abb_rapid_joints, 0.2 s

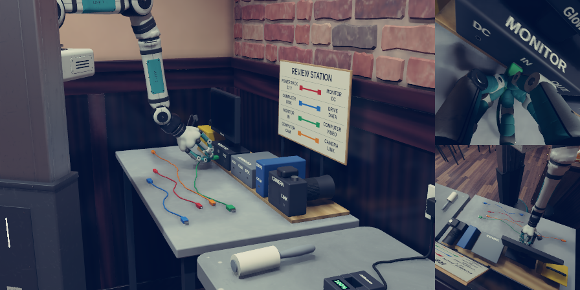R joints 25 78 93 36 -38 100, 577 -339 49, 41 -59 -70, -90 -37 -22, 9, tips 0 -12 146, 8 -2 145, 6 12 146, -8 10 147, -12 -5 147. Torso joints 872. Base. Camera -1182 -823 550, 94 24 -24, 25 -97 -1
MoveAbsJ [24.9,77.6,93.1,36.1,-38.1,100.3], vmax, fine, tool0;
g_MoveTo 9.3;
Set_thumb [0.0,-11.7,145.6];
Set_index [8.5,-1.9,145.0];
Set_middle [6.2,12.0,146.0];
Set_ring [-7.6,10.3,146.7];
Set_little [-12.0,-4.5,146.9];
Set_torso [871.9];
Set_base [0.0,0.0,0.0];

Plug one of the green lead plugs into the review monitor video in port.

MoveAbsJ [25.2,77.9,92.2,36.0,-37.9,100.2], vmax, fine, tool0;
g_MoveTo 0.0;
Set_thumb [0.0,-8.7,144.0];
Set_index [3.9,-1.1,142.6];
Set_middle [3.3,4.7,142.7];
Set_ring [-2.5,4.1,142.7];
Set_little [-4.3,-1.6,142.5];
